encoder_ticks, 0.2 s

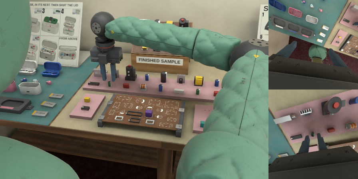R joints 90 25 -86 93 -90 94 -105, 811 11 875, 0 0 -100, -13 -99 0, 27. L joints 92 54 -63 111 101 -116 60, 680 294 1085, 0 0 -100, 0 -100 0, 110. Torso joints 503. Camera -57 -213 1350, 85 12 -52, 12 -99 -4
3073,2332,1070,3101,1022,3117,853,27,3090,2663,1330,3316,3202,733,2733,110,503

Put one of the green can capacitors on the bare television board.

3072,2331,1070,3099,1019,3114,853,27,3090,2663,1330,3316,3202,733,2733,110,503
